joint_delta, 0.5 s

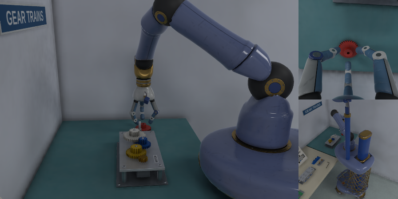R joints 1 53 -46 99 47 50 -58, 460 -269 46, -1 -1 -100, 98 -18 -1, 45, tips 0 -31 147, 26 15 146, -27 15 147. Torso joints 593. Base. Camera 256 740 478, 17 -93 -32, -98 -18 2

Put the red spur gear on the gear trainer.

R515521520494513481491500i501500500m500501499 B500500500
